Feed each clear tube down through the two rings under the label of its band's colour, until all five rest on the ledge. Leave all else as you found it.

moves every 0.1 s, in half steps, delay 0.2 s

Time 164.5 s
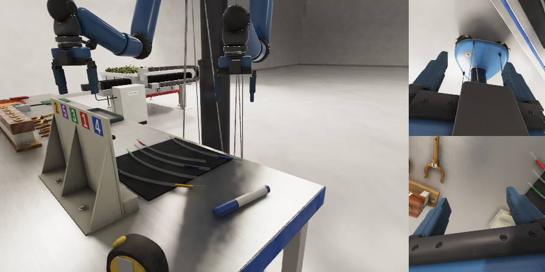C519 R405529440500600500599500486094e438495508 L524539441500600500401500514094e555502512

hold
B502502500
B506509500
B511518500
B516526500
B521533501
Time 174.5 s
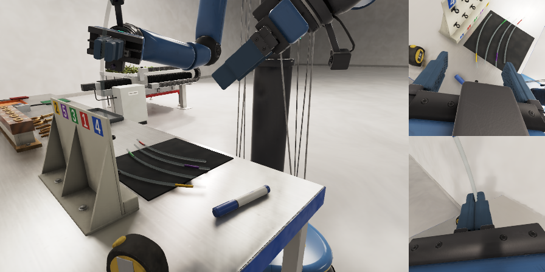C519 R463501349511509401404476487005e504501472 L511511352428564526534500594094e589463408

R503548508494498502500
R500546506496500499500
R499542503
R498536501
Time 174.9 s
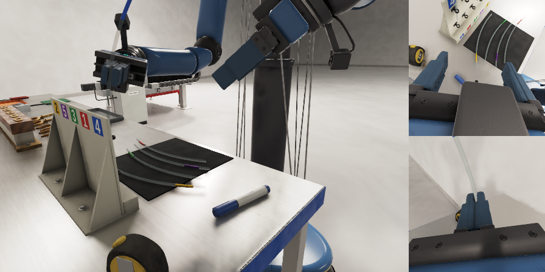C519 R464511350512505401404475488005e504501472 L511511353428564526534500594094e589463408

R498528501
R494530502501500496500
R490540502498500490500
R490540502500500487500
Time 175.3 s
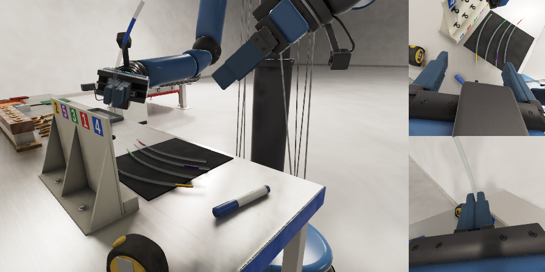C519 R463519350512505401404476488005e503501471 L511511353428564526534500594094e589463408

R494532500500500489500
R496518499500500494500
R498508501
hold
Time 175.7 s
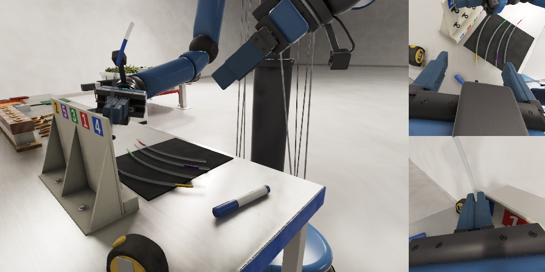C519 R461526350512503401402484488005e501500469 L510511352428564526534500594094e589463408

hold
R501500502500500500510
hold
hold
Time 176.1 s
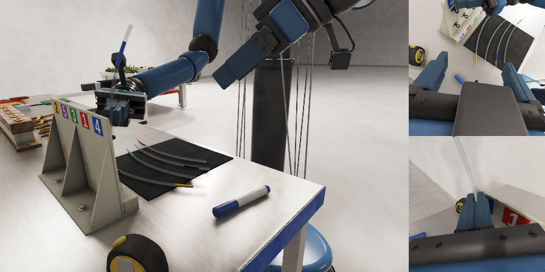C519 R461526351512503401402484488005e501500469 L511511353428564526534500594094e589463408

hold
hold
hold
R502500512
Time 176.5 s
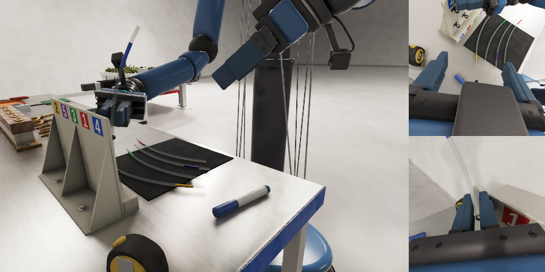C519 R461526351512503401402484488015e501500469 L511511353428564526534500594094e589463408

R505502532502500499500
R511504553513496506500
R512506568528488513500
R511512577541486519500
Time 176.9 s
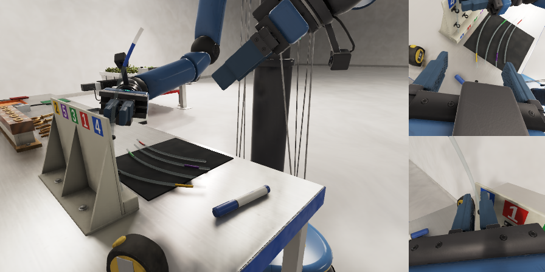C519 R462527357513508401403482486015e504502475 L510511352428564526534500594094e589463408

R510520579548486521500
R508528580550484520500
R507532578552484521500
R505536577552484521500
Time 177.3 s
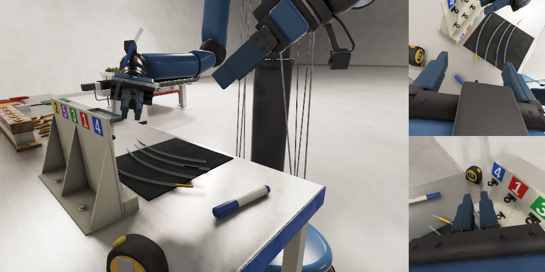C519 R465531375520542412408476468015e510503483 L511511353428564526534500594094e589463408

R505540577552484521500
R506542575551484522500
R505546573551482522500
R506550570552482520500
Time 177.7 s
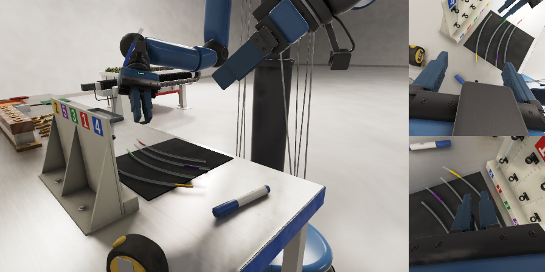C519 R466540392518576437417478449015e512504484 L510511353428564526534500594094e589463408

R505554566552484521500
R503560561552482521500
R503564554552482521500
R501562544545486520500
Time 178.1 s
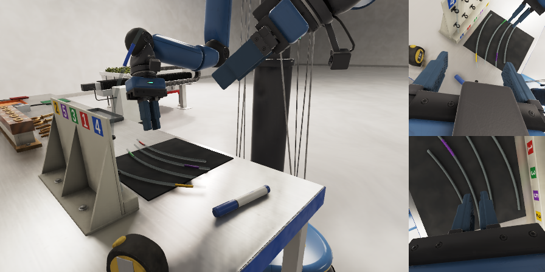C519 R466552407510596473427489432015e512503483 L511511353428564526534500594094e589463408

R501554527533490514500
R501540515518494508500
R502518506508496504500
R501504502
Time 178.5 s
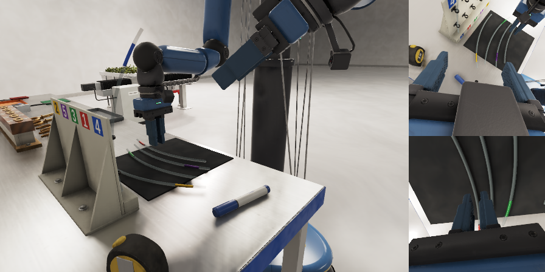C519 R467564413500600499434499425015e511503481 L511511352428564526534500594094e589463408

hold
hold
R499512503500500500505
R499522503
R499522503
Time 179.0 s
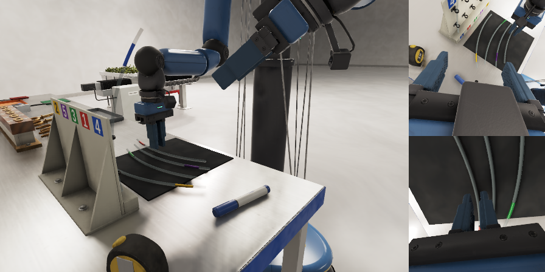C519 R467565414500600500435500424015e511503480 L511511353428564526534500594094e589463408

R498516501
R500508500
hold
hold
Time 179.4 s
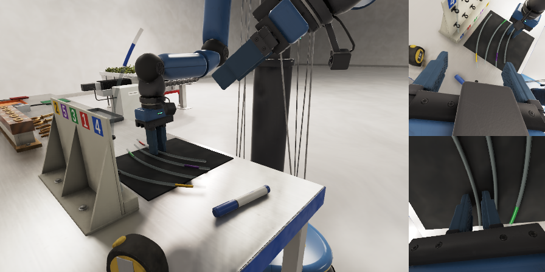C519 R466569414500600500435500424019e511503480 L511511353428564526534500594094e589463408

hold
hold
hold
R500502500500500500481
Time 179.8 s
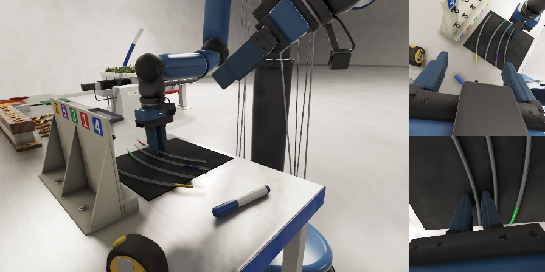C519 R466569414500600500435500424019e511503480 L511511353428564526534500594094e589463408

hold
hold
hold
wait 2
R500490500
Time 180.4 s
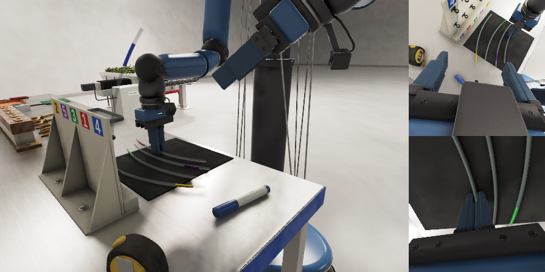C519 R466569414500600500435500424005e511503480 L511511353428564526534500594094e589463408

R502470499
R500442494490504497500
R502418487473508491500
R501404480461512486500
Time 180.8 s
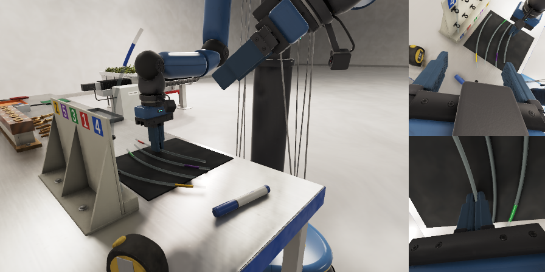C519 R466564414500600499434499425005e511503481 L510511352428564526534500594094e589463408

R501400472456514484500
R500400464453516483500
R499402456451516484500
R498406448451516484500
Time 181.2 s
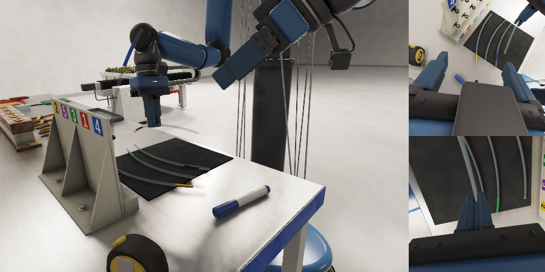C519 R467543408509595469426485434005e513504486 L511511353428564526534500594094e589463408

R499410443451516484500
R495412440450516484500
R491414435450514484500
R490420431451514484500
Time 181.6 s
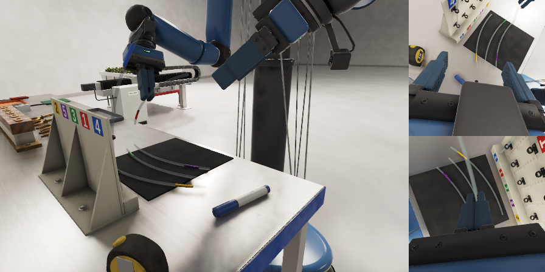C519 R466522396513575435416473452005e513504486 L511511352428564526534500594094e589463408

R486426426451516484500
R480434420449516482500
R474440416450516484500
R467454421455516487500
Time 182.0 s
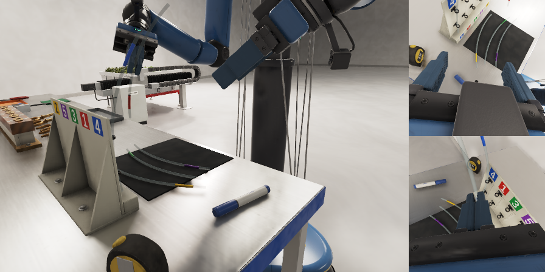C519 R463505381512544411408470473005e511503484 L511511353428564526534500594094e589463408

R465472432461514486500
R466486448473510491500
R474498465488504496500
R484502478496502499500
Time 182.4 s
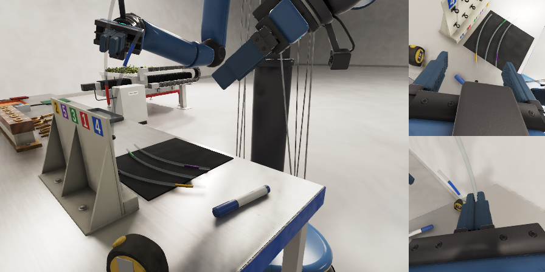C519 R456496364506513401403475492005e506503479 L511511353428564526534500594094e589463408

hold
hold
hold
hold
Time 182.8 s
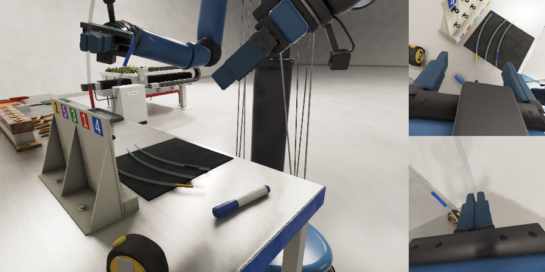C519 R453496360504509400403476494005e505502477 L510511352428564526534500594094e589463408

hold
R498500501
hold
hold
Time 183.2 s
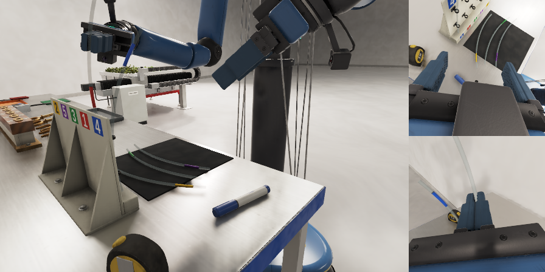C519 R453496360504509400403476494005e505502477 L511511353428564526534500594094e589463408

hold
R501504497
R502508493
R503508490
R503510490
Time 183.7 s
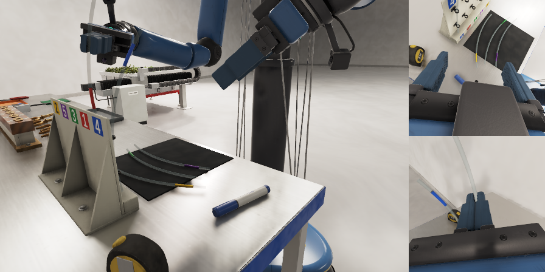C519 R453497360504509400403476494005e504502476 L511511353428564526534500594094e589463408

R502516495
R501522502
R502532506498500501500
R502542510494500500500
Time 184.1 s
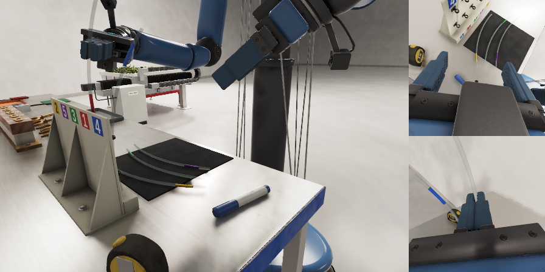C519 R453501358504509400403476494005e504502476 L511511352428564526534500594094e589463408

R502548510491498499500
R501546508491498499500
R499542504
R499540503498500501500
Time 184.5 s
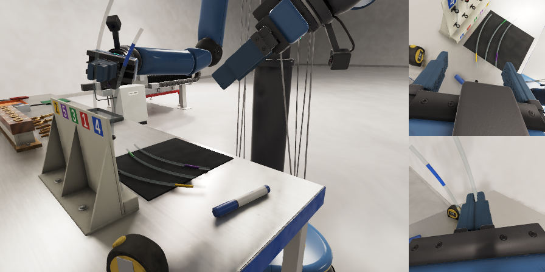C519 R454510360505503400403476494005e505502477 L511511353428564526534500594094e589463408

R498534501500500500500
R496528501501500497500
R494534500499500492500
R492542501500500487500
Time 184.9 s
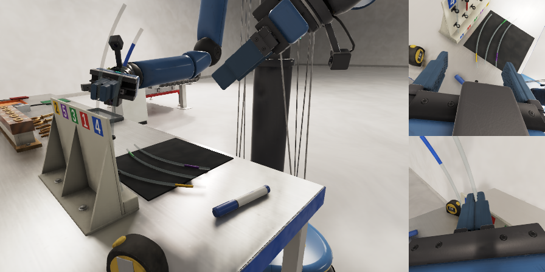C519 R453518360505502400403476495005e504502476 L511511353428564526534500594094e589463408

R492536501500500489500
R494526500501500491500
R496514501
hold
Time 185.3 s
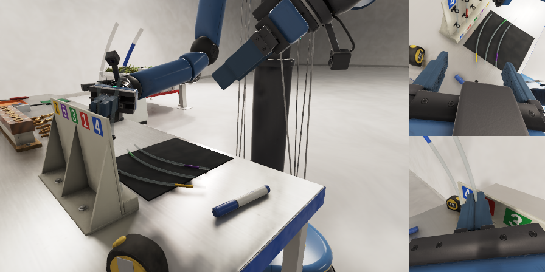C519 R451526361505502400401485495005e502501474 L510511352428564526534500594094e589463408

hold
hold
R500500500500500500510
hold
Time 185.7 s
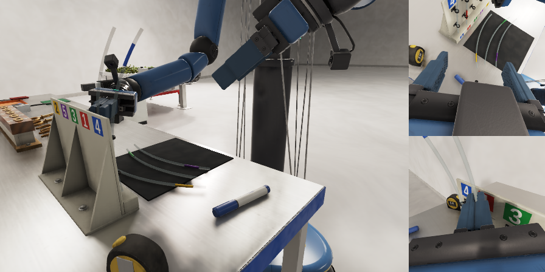C519 R451527361505502400401485495005e501501474 L511511353428564526534500594094e589463408

hold
hold
hold
hold
R501498504
